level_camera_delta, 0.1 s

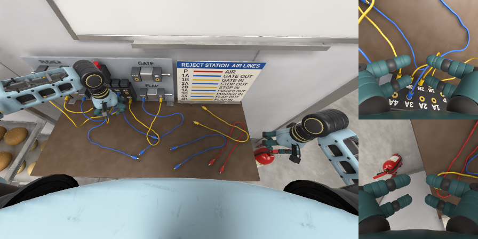R 391 545 163, 0 100 0, -95 0 31, 20, tips 19 -18 109, 19 18 109, -19 18 109, -19 -18 109. L -292 517 311, -7 100 -1, -95 -7 -32, 20, tips 18 18 109, 19 -18 109, -19 -18 109, -19 18 109. Base. Head 1 62. Camera 676, 0 88 47, 100 0 0

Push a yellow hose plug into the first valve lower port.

R500500500500500500501t500499499i500500500m500500500r500500500 L539520491501453496499i500500500m500499501r500500500 B500500500
